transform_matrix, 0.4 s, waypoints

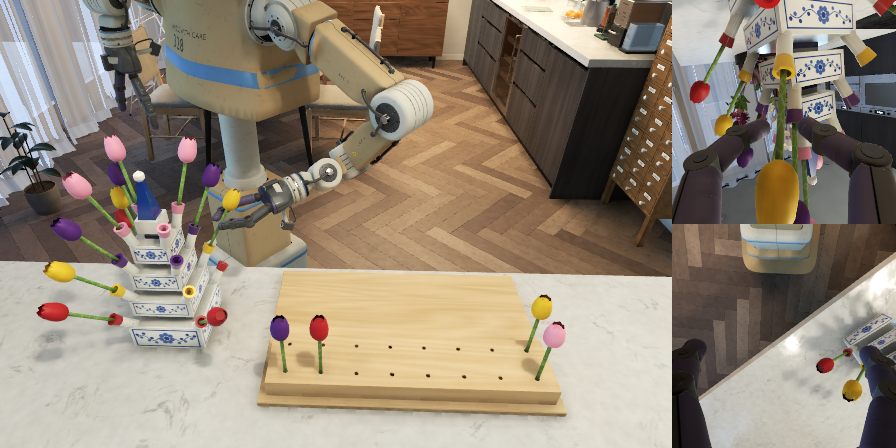R 282 37 340, 0 0 -100, 0 100 0, 126, tips 0 -74 146, 0 74 147. L 290 335 199, 94 -29 -17, 31 95 10, 22, tips 0 20 146, 0 -19 147. Base. Camera 678 1019 714, -59 -57 -57, -69 73 0
right matrix: -1.000 -0.001 -0.002 0.282 -0.001 1.000 -0.002 0.037 0.002 -0.002 -1.000 0.340; gripper: 0.126; thumb: 0.000 -0.074 0.146; index: 0.000 0.074 0.147
left matrix: -0.127 0.309 0.943 0.290 0.147 0.946 -0.290 0.335 -0.981 0.102 -0.165 0.199; gripper: 0.022; thumb: 0.000 0.020 0.146; index: 0.000 -0.019 0.147
base: 0.000 0.000 0.000

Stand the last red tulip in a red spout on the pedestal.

right matrix: -1.000 -0.001 -0.001 0.282 -0.001 1.000 -0.002 0.037 0.001 -0.002 -1.000 0.340
left matrix: -0.127 0.309 0.943 0.269 0.147 0.946 -0.290 0.345 -0.981 0.102 -0.165 0.200; gripper: 0.023; thumb: 0.000 0.021 0.146
